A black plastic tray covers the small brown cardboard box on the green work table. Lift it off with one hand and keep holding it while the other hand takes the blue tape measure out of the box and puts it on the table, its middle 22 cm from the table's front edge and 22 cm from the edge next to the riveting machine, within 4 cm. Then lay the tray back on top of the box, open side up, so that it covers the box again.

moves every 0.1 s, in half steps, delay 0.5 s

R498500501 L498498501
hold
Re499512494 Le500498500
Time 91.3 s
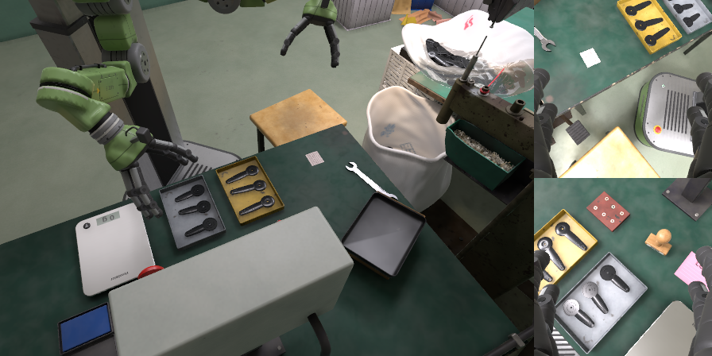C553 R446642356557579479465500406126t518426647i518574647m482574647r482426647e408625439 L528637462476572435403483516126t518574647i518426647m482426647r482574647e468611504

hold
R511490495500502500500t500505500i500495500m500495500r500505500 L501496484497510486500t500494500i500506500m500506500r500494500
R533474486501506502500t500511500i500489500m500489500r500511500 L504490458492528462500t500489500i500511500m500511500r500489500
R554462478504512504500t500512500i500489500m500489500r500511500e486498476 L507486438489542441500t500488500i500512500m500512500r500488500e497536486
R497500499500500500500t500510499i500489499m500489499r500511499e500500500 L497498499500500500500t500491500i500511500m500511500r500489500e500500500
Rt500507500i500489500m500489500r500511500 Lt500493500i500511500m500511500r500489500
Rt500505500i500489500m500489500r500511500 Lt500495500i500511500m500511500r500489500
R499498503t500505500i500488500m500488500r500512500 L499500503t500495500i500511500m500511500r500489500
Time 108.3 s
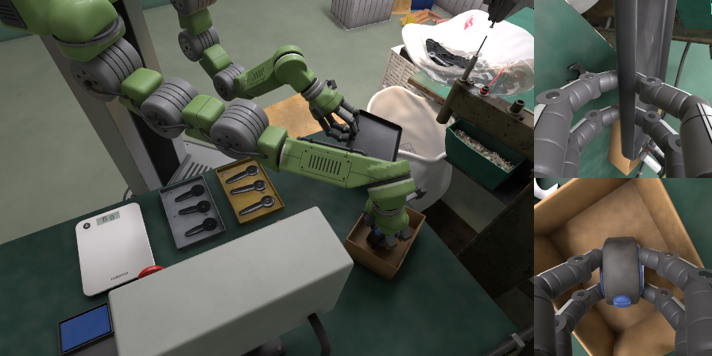C553 R568684349525596511541500409027t518477646i518520646m482520646r482478647e483622376 L555668416569564466558423472001t518508645i518491645m482492645r482509645e468672481

R496426502e507460496
R496446502
R497472504
hold
hold
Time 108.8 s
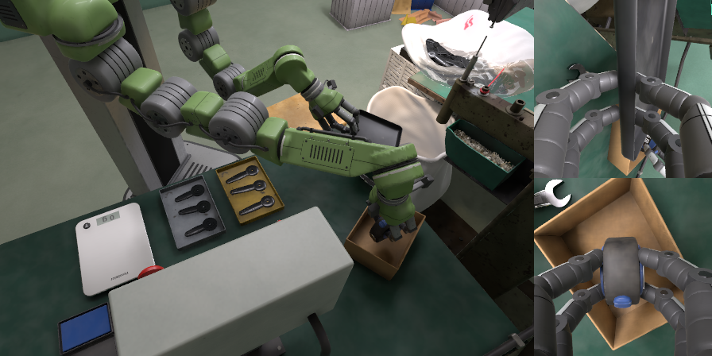C553 R568672349525596511540500409026t518478646i518520646m482520646r482478647e483618376 L555668416569564466558423472001t518508645i518491645m482492645r482509645e468672481

hold
R495496503
R492496506
R477496520500498500500e487544511 Le502498499
R459496538
R443500553500496500500
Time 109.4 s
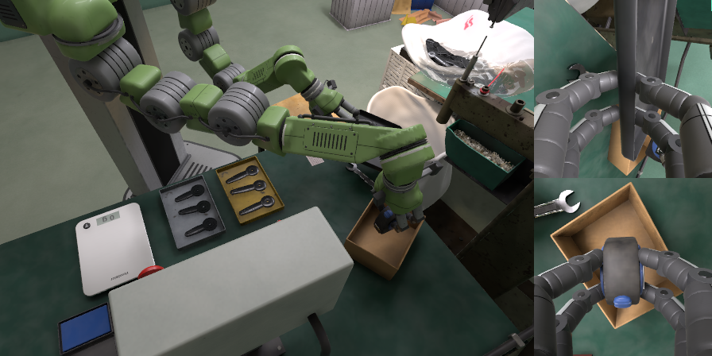C553 R569663349525596511540500409026t518478646i518520646m482520646r482478646e484612376 L555668416569564466558423472001t518508645i518491645m482492645r482509645e468672481

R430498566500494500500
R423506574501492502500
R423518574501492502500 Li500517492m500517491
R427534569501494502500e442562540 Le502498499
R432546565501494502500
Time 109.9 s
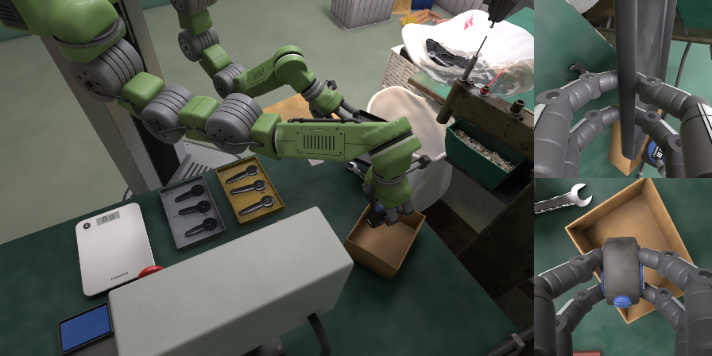C553 R563663354525596511541500409026t518478646i518520646m482520646r482478646e481620379 L555668416569564466558424472001t518508645i518491645m482492645r482509645e467672481

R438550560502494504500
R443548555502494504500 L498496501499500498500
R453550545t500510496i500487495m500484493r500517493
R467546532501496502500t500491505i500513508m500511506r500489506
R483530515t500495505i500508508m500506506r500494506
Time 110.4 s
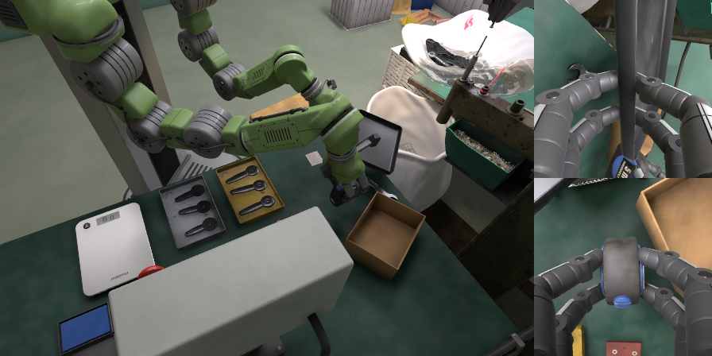C553 R544669373525596512547499412026t518478646i518520646m482520646r482478646e464638390 L555668416569564466558424472001t518508645i518491645m482492645r482509645e467672481

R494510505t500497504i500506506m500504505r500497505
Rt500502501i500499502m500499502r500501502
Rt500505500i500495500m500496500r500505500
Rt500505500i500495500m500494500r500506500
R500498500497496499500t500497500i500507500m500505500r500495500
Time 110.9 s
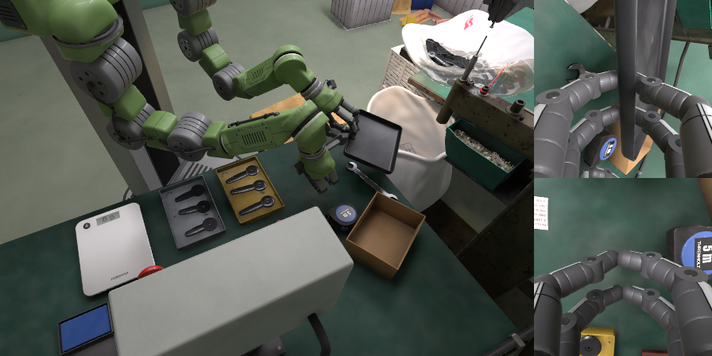C553 R532681384524596513550499414001t518488644i518505643m482507643r482492644e450650398 L555667416569564466557423472001t518508645i518491645m482492645r482509645e467672482

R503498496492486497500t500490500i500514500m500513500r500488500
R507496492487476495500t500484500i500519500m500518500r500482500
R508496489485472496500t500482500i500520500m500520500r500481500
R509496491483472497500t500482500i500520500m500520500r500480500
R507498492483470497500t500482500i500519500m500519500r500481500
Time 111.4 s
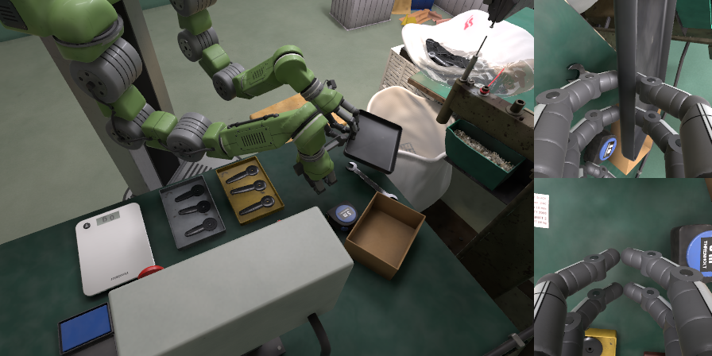C553 R532681384524596514551500414000t518491647i518506647m482507647r482492647e450651399 L555667416569564466557423472001t518508645i518491645m482492645r482509645e467672482

R507496492484470499500t500482500i500519500m500519500r500481500
R507496492484472499500t500484500i500517500m500517500r500483500
R506496490484472499500r500488499
R506496490484472499500
R509498491485472501500
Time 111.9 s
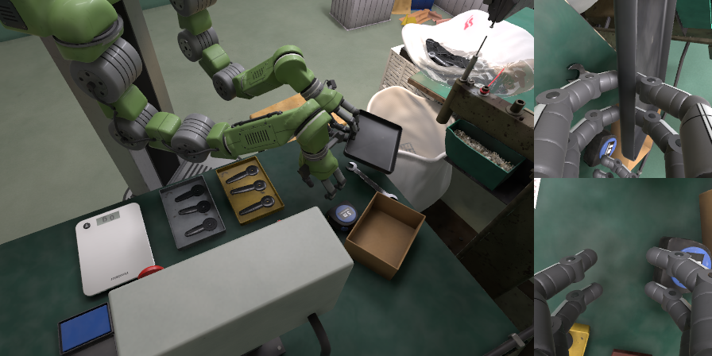C553 R534681382524597507569488429049t518467647i518532647m482532647r482468647e452652399 L555667416569564466557423472001t518508645i518491645m482492645r482509645e467672482

R509498491485470501500
R506496490483470502500
R507496492483472502500
R507498492483472502500
R507496492485472501500
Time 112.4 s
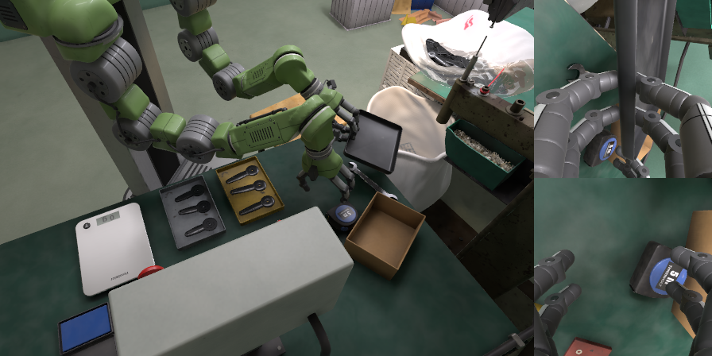C553 R536680379523597499585479452086t518449647i518551647m482551647r482449647e455653399 L555667416569564466557423472001t518508645i518491645m482492645r482509645e467672482

R507496492486472503500e515512499 Le502498499
R509498491484472504500 Lr500489495
R508496489484472504500
R506496490485472505500
R507498492483472506500
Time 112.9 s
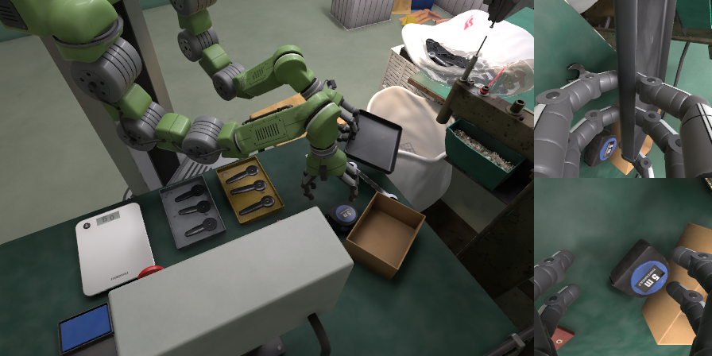C553 R539680376523597491595476481087t518448647i518551647m482551647r482448646e458654399 L555667416569564466557423472001t518508645i518491645m482492645r482509645e467672482

R509496491483472506500
R507496492485472505500
R507498492485472505500
R506500490484472508500
R508500489484472508500
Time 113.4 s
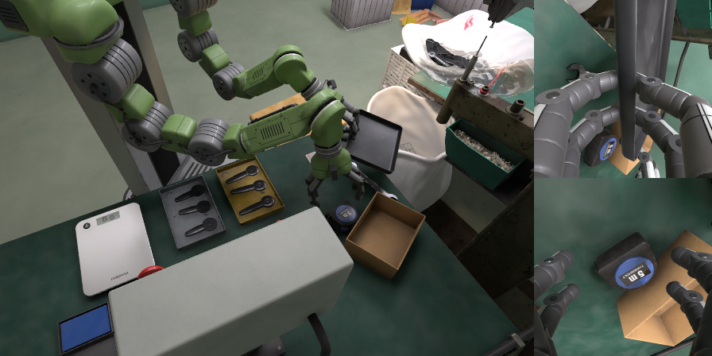C553 R541680373522596483597479510087t518448647i518551647m482551647r482448646e461656399 L555667416569564466557423472001t518508645i518491645m482492645r482509645e467672482

R509504491486472507500
R507512492484472508500
R505522493486476507500
R503538496491484504500
R501550497
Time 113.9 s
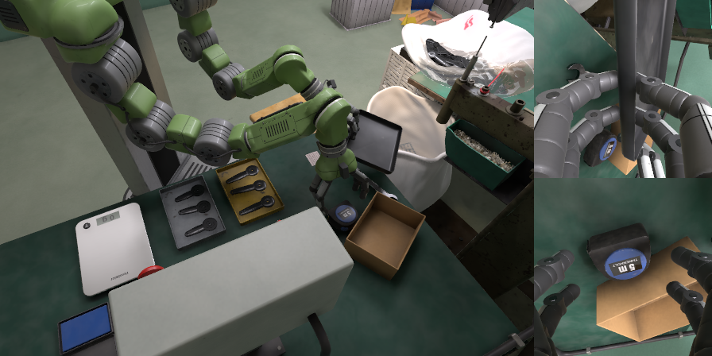C553 R544680370521594475592489538087t518448647i518551647m482551647r482448646e464658400 L555667416569564466557423472001t518508645i518491645m482492645r482509645e467672482

R500544500498498501500
R498530501
R498514501
hold
R498498501
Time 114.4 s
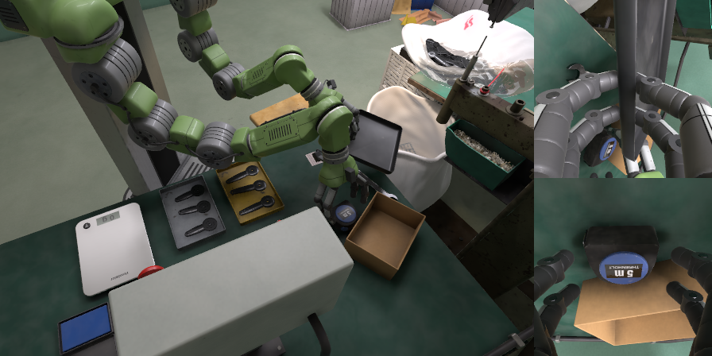C553 R545686368521593469582500557087t518448647i518551647m482551647r482448646e465661401 L555667416569564466557423472001t518508645i518491645m482492645r482509645e467672482

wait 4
R500500500
hold
hold
Rt500503500r500502500
Rt500507500i500496500m500496500r500505500 Li500517491r500489496
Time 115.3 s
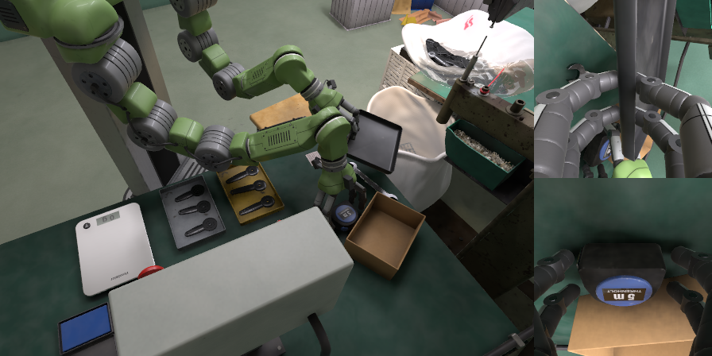C553 R546692368521593469582500557087t518448647i518551647m482551647r482448646e463665401 L555667416569564466557423472001t518508645i518491645m482492645r482509645e467672482

Rt500506500
Rt500503500m500496500r500505501
Ri500496500m500496500r500505501
Ri500496500m500496500r500505500
Rt500501500i500496500m500496500r500504500
Rt500502500i500496500m500496500r500504500
Rt500503500i500496500m500495500r500505500
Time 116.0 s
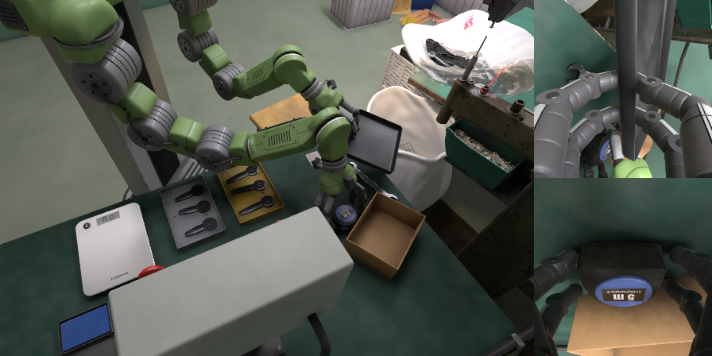C553 R546692367521593469582500557079t518454647i518549647m482549647r482452646e463665401 L555667416569564466557423472001t518508645i518491645m482492645r482509645e467672482

Rt500504500i500496500m500495500r500505500
Rt500504500i500495500m500495500r500505500
Rt500499500i500500499m500495500r500500499
Rt500499500m500495500
Rt500507499i500491499m500491499r500509499
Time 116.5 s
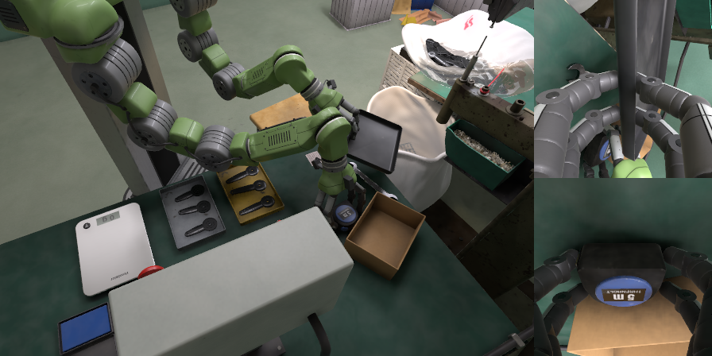C553 R546692367521593469582500557072t518455647i518543647m482543647r482458647e463665401 L555667416569564466557423472001t518508645i518491645m482492645r482509645e467672482

Rt500516498i500478497m500480496r500522497
Rt500524495i500468493m500469491r500533492
Rt500523496i500468493m500468491r500532492
R496486504
R493472508
R490460512
R488456512
R491468509
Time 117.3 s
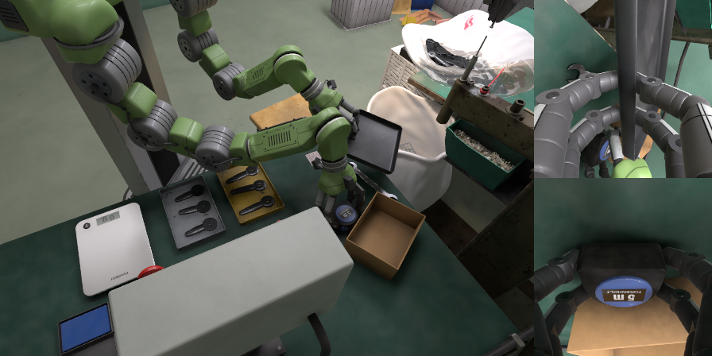C553 R546693367521593469582500557066t518459646i518541646m482537647r482461646e463665401 L555667416569564466557423472001t518508645i518491645m482492645r482509645e467672482

R497484504
hold
hold
hold
hold
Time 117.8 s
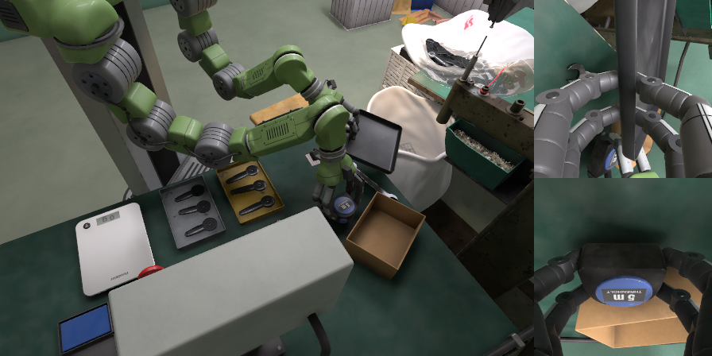C553 R544685370521593469582500557066t519459646i518541646m482537647r482462646e463662402 L555667416569564466557423472001t518508645i518491645m482492645r482509645e467672482

Re494488501 Le502502499
hold
hold
hold
hold
hold
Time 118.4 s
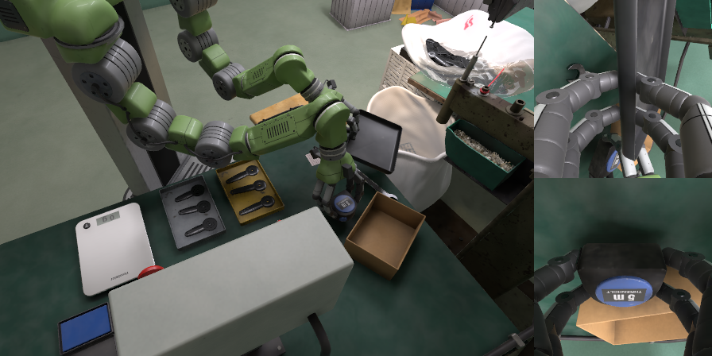C553 R544684370521593469582500557066t519459646i518541646m482537647r482462646e464662402 L555667416569564466557423472001t518508645i518491645m482492645r482509645e467672482

hold
R485498514500486500500
R472502529501472502500
R466502535501468502500
R468502534502468499500
R469504533500468500500
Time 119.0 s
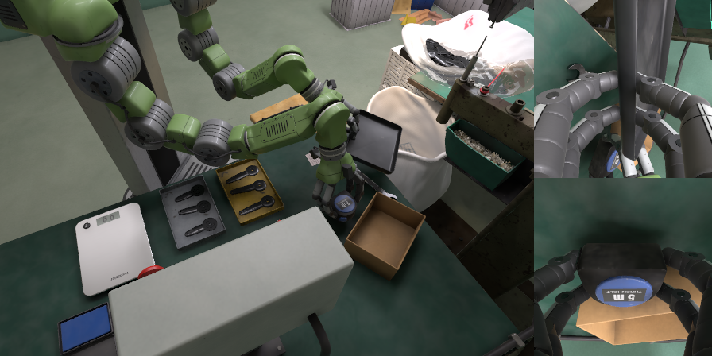C553 R544684370521593469582500557066t519459646i518541646m482537647r482462646e463660402 L555667416569564466557423472001t518508645i518491645m482492645r482509645e467672482

R469504533500468500500
R470502535500468500500
R469504533500468500500
R474514529500474500500
R479524521500480500500
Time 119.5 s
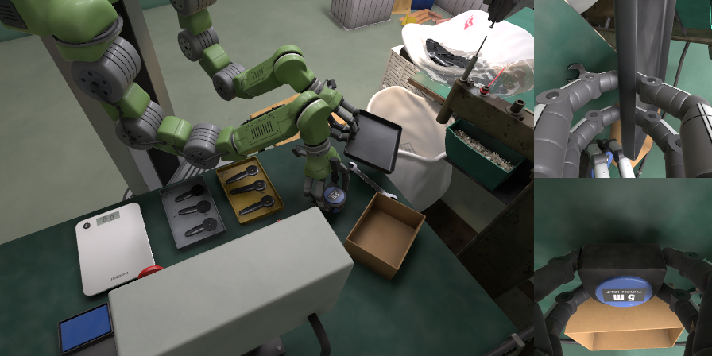C553 R537686377528593476565500576066t519459646i518541646m482537647r482462646e455665404 L555667416569564466557423472001t518508645i518491645m482492645r482509645e467672482

R490526512500488500500
R496520502
R497512499
hold
hold
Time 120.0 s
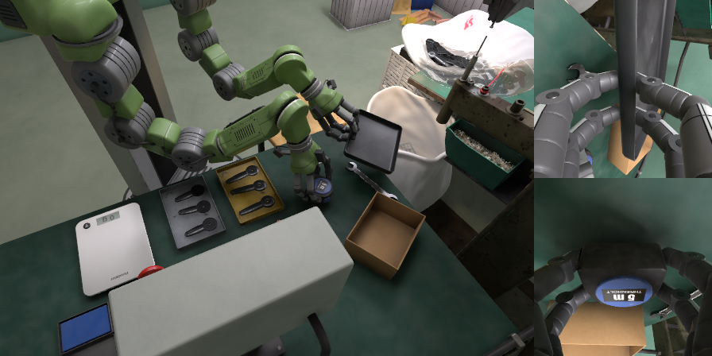C553 R530689386534593484542500591066t519459646i518541646m482537647r482462646e446671406 L555667416569564466557423472001t518508645i518491645m482492645r482509645e467672482

Rt500511499i500483498m500484498r500516498
Rt500499500i500499500m500499500r500501500
Ri500501500m500501500r500499500
Rt500499500i500501500m500501500r500499500
Rt500499500i500502500m500502500r500499500
Rt500498500i500502500m500502500r500498500
Rt500491500i500508500m500511500r500490500
Rt500492500i500508500m500511500r500490500
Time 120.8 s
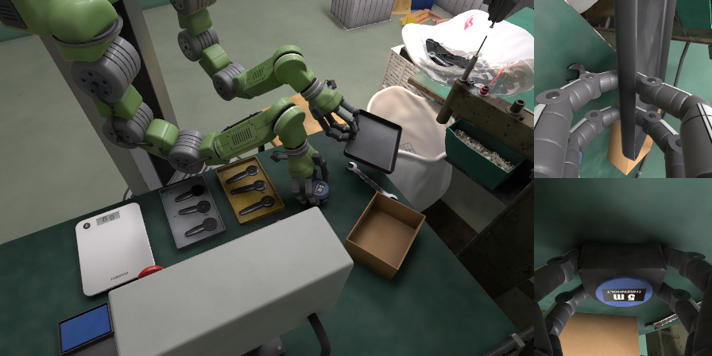C553 R529692386534593485539500592069t519457646i518542646m482539647r482460647e443674407 L555667416569564466557423472001t518508645i518491645m482492645r482509645e467672482

Rt500495500i500506500
Ri500502500m500503500r500497500
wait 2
R499484503
R499456503
R488436488499504498500 L499498485500502500500
R470430466500508496500 L498498456500506500500
R450438444499512494500 L498496428499508498500
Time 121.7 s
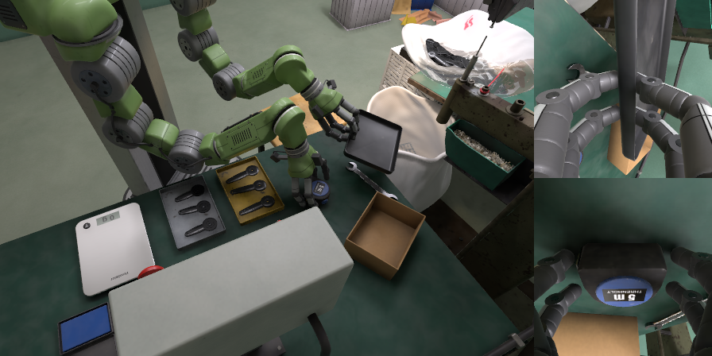C553 R529692386534593485539500592086t519449647i518551647m482551647r482449647e443674407 L555667416569564466557423472001t518508645i518491645m482492645r482509645e467672481

R436452429499516494500 L496496411497510499500
R431464423500520491500 L495496404497512499500
R428466422500520491500 L497498403497512499500
R429468424500518491500 L499498403497512499500
R432468426500518491500e461486488 L498496401496512497500e511488472
